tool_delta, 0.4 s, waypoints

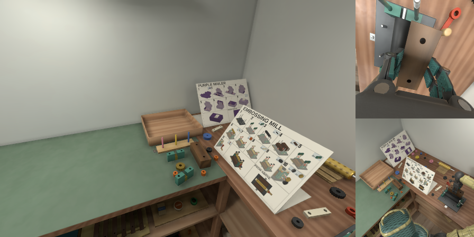R 632 464 174, -1 100 -2, 94 1 35, 59. Base. Camera 598, 0 47 88, 100 0 0

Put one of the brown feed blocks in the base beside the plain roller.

R500500510500500500488 B500500500
